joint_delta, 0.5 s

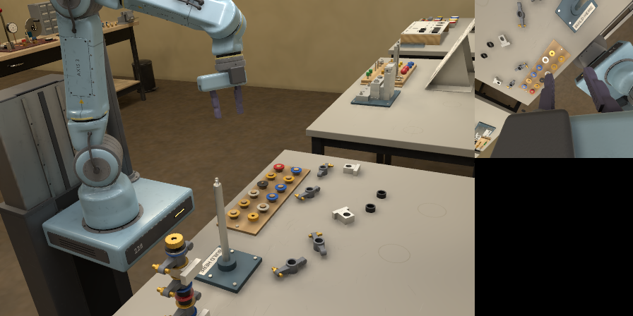R joints -40 1 -17 111 -33 75 46, 421 116 337, 16 -14 -98, -63 -78 1, 42. Torso joints 541. Base. Camera 911 -698 666, -47 77 -43, 87 49 -9

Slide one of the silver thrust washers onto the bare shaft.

R466575513525441455814500
